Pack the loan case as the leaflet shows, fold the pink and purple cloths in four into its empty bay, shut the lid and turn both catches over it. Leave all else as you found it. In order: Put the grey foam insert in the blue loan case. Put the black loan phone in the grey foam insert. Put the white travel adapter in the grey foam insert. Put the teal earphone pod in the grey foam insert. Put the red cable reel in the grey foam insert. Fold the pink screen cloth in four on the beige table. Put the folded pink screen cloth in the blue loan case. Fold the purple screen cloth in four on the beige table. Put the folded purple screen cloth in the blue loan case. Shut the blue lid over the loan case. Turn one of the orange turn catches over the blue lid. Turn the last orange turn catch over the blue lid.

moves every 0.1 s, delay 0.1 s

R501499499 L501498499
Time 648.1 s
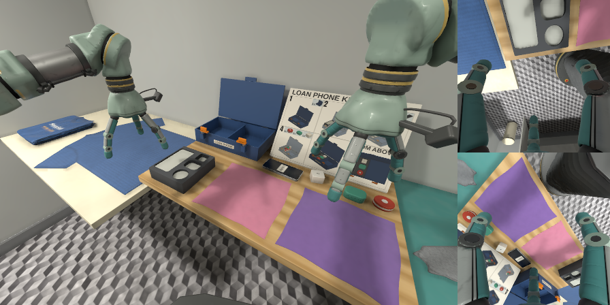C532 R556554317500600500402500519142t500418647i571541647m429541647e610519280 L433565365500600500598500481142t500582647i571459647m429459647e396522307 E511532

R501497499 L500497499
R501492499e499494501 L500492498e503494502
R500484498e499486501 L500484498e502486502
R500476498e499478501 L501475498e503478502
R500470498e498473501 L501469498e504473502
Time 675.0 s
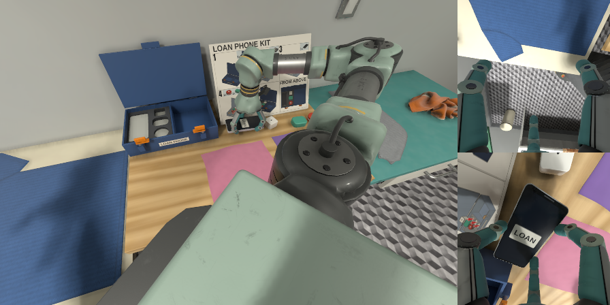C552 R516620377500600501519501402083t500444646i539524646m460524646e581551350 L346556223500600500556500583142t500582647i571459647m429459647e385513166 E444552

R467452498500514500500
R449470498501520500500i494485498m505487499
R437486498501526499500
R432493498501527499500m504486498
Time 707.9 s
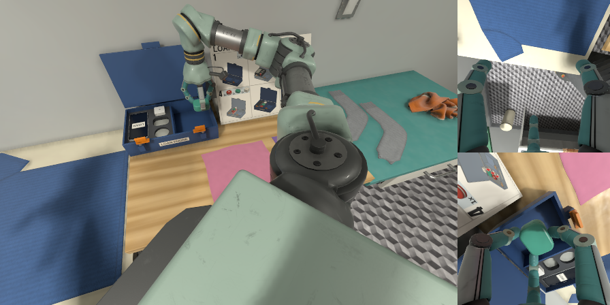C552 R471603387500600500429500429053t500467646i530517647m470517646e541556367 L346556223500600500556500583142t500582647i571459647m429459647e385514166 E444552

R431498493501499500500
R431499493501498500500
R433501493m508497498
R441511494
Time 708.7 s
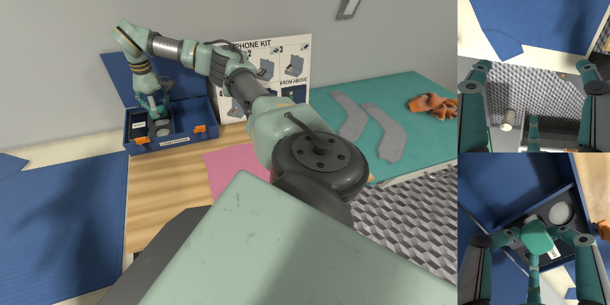C552 R433611384500600500431500428053t500467646i530517647m471518646e501559364 L347556223500600500556500583142t500582647i571459647m429459647e386514166 E444552

hold
hold
R501499499
hold
hold
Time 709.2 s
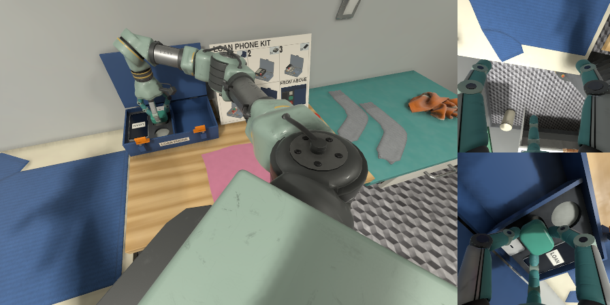C552 R432615384500600500431500428053t500467646i530517647m471518646e500563363 L347556223500600500556500583142t500582647i571459647m429459647e385514166 E444552

R501501499
R502504499500500499500t500505499i491495497m507495498
R502507499
R501508500
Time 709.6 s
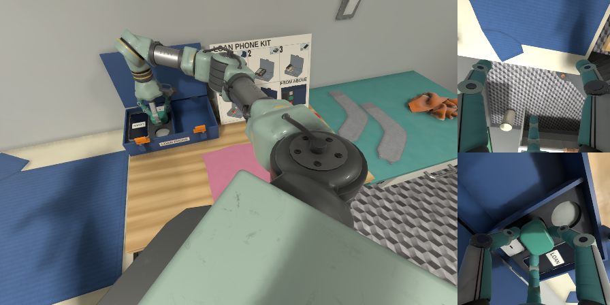C552 R432616384500600500431500428053t500467646i530517647m470518646e500563363 L347556223500600500556500583142t500582647i571459647m429459647e385514166 E444552

R501508500
R501507499
R501505499
hold
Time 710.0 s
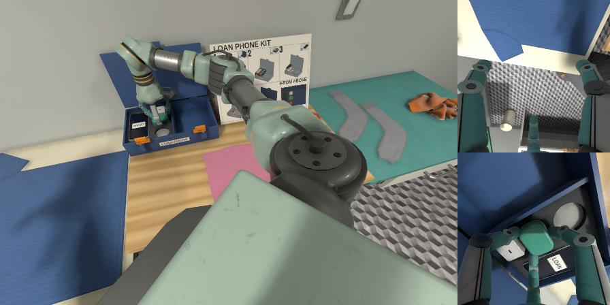C552 R432619384501600500431501428053t500466647i530517646m470517646e499565363 L347556223500600500556500583142t500582647i571459647m429459647e385514166 E444552

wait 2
Ri493496498m508497498
hold
R502499499
hold
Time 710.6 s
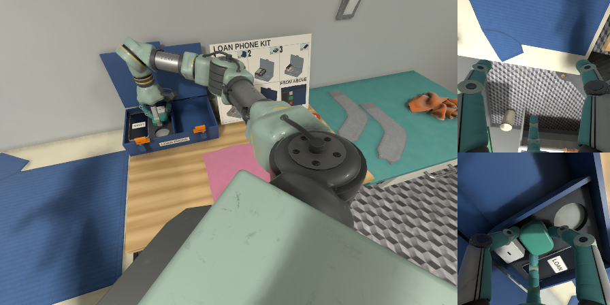C552 R432620385501600500431501428053t500466647i530517646m470517646e499565363 L347556223500600500556500583142t500582647i571459647m429459647e385514166 E444552

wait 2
Rt500504499i494497498m506498498
Rt500502500i498499500m502499500
Rt500499500i501500500m499500500
Rt500498500i502501500m498501500
Rt500497500i502501500m497501500
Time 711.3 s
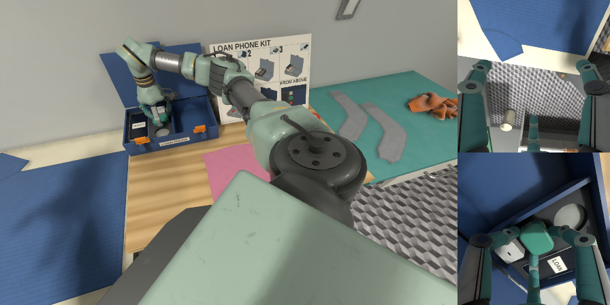C552 R432620384501600500431501428055t500465647i531518647m469518646e499565363 L347556223500600500556500583142t500582647i571459647m429459647e385514166 E444552

Rm498501500
Rm498501500
Ri501501500
R501497499m499501500
R501485499
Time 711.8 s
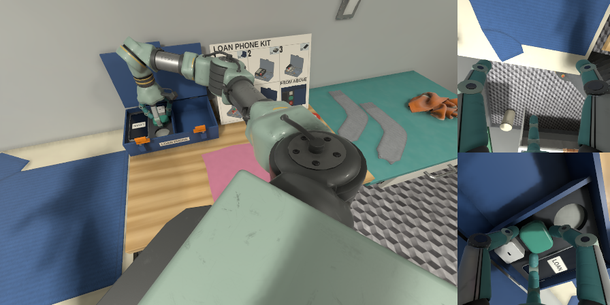C552 R432620384501600500431501428059t500463647i533519646m467519646e499565363 L347556223500600500556500583142t500582647i571459647m429459647e385514166 E444552

R503471499
R514460499500502500500t500499500
R528460499500504500500
R547470498500506500500
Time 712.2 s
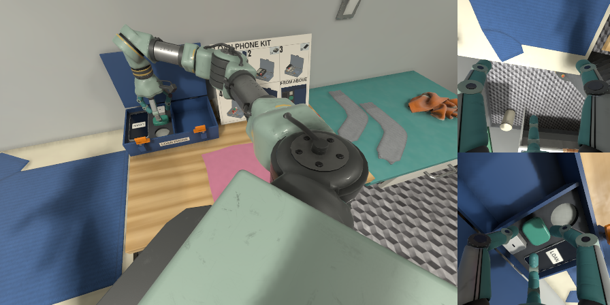C552 R434611384501600500430501428060t500463647i533519646m467519646e501561364 L347556223500600500556500583142t500582647i571459647m429459647e386514166 E444552

R560484498500508500500
R569494497499509500500
R571499497499510500500
R571499497499510500500
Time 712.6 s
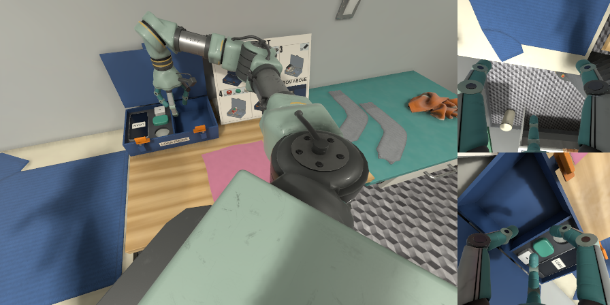C552 R454606384500600500424501435060t500462647i533519646m467519646e518558368 L347556223500600500556500583142t500582647i571459647m429459647e385514166 E444552

R570499498500510500500
R570498498500509500500
R570498499500509500500
R570498500500510500500
